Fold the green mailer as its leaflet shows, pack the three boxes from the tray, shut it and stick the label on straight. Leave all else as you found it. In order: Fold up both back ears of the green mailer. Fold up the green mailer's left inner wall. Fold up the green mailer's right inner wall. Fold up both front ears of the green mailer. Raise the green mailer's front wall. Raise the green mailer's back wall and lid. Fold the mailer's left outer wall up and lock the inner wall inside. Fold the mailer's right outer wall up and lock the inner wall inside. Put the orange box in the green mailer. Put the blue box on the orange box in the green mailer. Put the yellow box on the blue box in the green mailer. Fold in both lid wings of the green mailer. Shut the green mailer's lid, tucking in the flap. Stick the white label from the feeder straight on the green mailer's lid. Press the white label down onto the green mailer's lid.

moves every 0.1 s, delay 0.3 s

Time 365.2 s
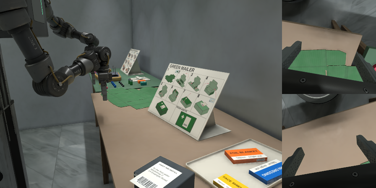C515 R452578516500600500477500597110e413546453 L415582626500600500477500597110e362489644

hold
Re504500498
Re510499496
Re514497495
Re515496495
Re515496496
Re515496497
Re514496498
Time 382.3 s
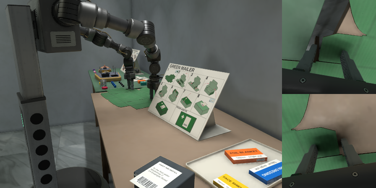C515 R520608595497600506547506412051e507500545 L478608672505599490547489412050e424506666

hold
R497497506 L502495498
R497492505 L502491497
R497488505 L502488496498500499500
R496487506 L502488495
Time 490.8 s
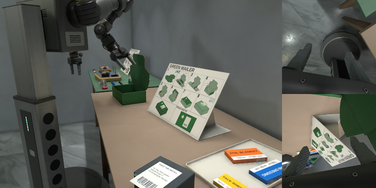C515 R482549583564570467557486581085e470452618 L367573661501600501586500449070e321480692

B501500582
B501500580
B501500578
B501500575
B500500569
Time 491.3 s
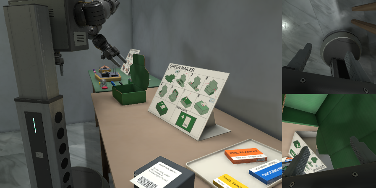C515 R467549614571570488530486594085e445452644 L334573654500600501597500477070e281480670

B500500564
B501500558
B501500551
L501500501 B500500544
B500500536
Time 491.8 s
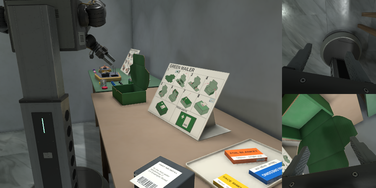C515 R447549636572570506506486599085e419452660 L308573641500600501600500503070e253480643

R501500499 B500500527
B500500519
L501500501 B500500510
R502500500 B498500503
B489500500
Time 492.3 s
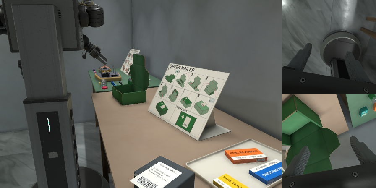C515 R436549644570570515493486599085e405452665 L298573632500600501599500515070e243480627

B476500499
B463500499
B452500500
B444500500
L501499498 B439500500
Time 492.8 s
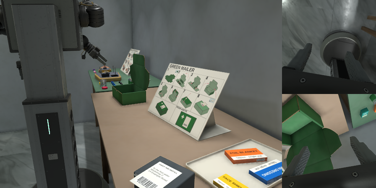C515 R437549637570570515493486599085e406452656 L299574624500600500599500516070e244480618

B436500500
B436500500
B440500500
B444500500
B452500500
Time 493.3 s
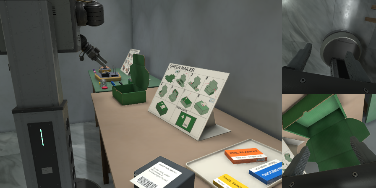C515 R443549604570570515493486599085e411452624 L304573591500600501599500516070e249480586

B462500500
B473500500
B486500500
B497500497
B501500490
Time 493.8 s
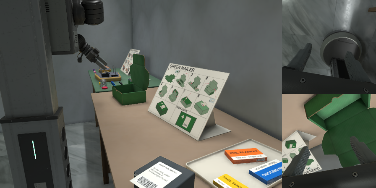C515 R447549580570570516492485599085e415452601 L308573567500600501599500516070e253480562

B501500479
B500500468
B500500457
R502500498 L502498499 B500500449
L502500501 B501500442
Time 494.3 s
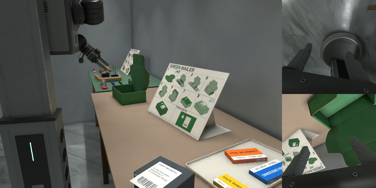C515 R451549576571569511498486599085e422452598 L312573571500600501599500510070e258480569

R501501500 B501500436
B501500429
B501500425
B501500421
L501499499 B500500419
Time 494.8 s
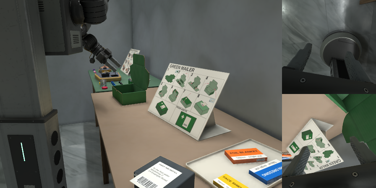C515 R470549559572570495520486597085e446452587 L334573586500600501599500488070e280480596

B500500419
B501500421
B501500423
B501500428
B501500434
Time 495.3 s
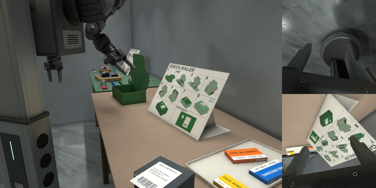C515 R488549530567570474548486587085e473452565 L366573596500600501591500459070e318480622

B501500440
B500500447
L499500500 B500500457
R499499501 B500500467
B500500476
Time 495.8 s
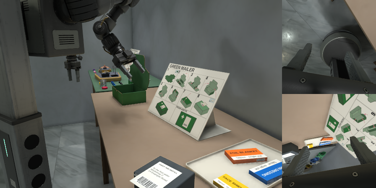C515 R496549504559570459568486572085e490452541 L394573598500600501579500438070e352480634

L498500501 B500500487
hold
R499500501
hold
hold
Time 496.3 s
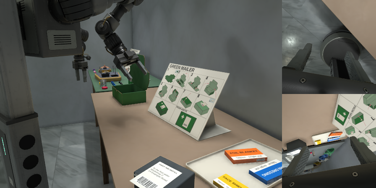C515 R497549496555570454573486567085e494452533 L402573597501600501574500432070e363480637

hold
R518506483507511498500e522497484
R535512467514522497497e549497461
R543515459517526496500e568502440
R544515459517526496500e572509421
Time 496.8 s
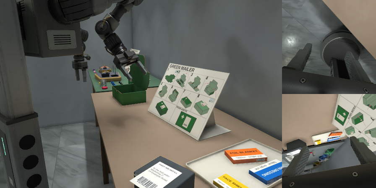C515 R500550494554571454576482562085e497452531 L401573597501600501574500432070e363480637

R542513460517525496500e567510405
R541512461518525495500e556510392
R540511462517526495500e540510385
R542512462517526495500e523510384
R543513462517526495500e507513388
